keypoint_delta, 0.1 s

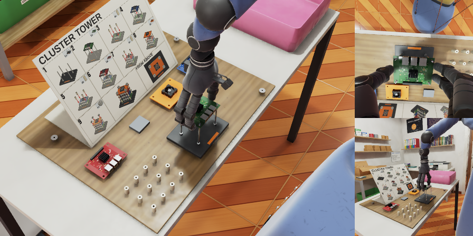R 61 968 802, 1 100 0, -59 0 -81, 96, tips 0 -61 177, 15 57 178, -15 57 178. Camera 1088, 0 78 62, 100 0 0

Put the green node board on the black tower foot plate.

R500506499491499489508499512t500507500i500495500m500495500
